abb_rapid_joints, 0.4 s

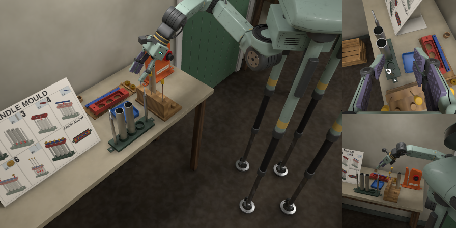R joints 57 104 -69 123 -90 67 38, 720 140 270, 52 37 -77, 57 -82 -1, 52. Torso joints 610. Base. Camera 525 1042 1003, 5 -69 -73, -100 -8 1
MoveAbsJ [56.9,103.7,-69.0,122.7,-90.3,66.8,38.4], vmax, fine, tool0;
g_MoveTo 52.4;
Set_torso [609.5];
Set_base [0.0,0.0,0.0];

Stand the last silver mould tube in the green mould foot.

MoveAbsJ [70.5,100.9,-64.6,129.3,-87.2,69.1,36.9], vmax, fine, tool0;
